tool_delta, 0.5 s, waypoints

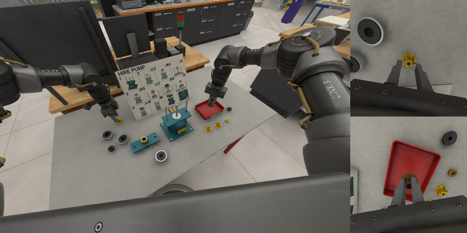R 230 530 521, 0 100 0, 87 0 -50, 14. L -356 557 422, -1 100 0, -23 -1 97, 31. Base. Head -6 53. Camera 608, 0 79 61, 100 0 0

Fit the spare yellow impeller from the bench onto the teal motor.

R499500546500500500493 L501500526500500498500 B500500500
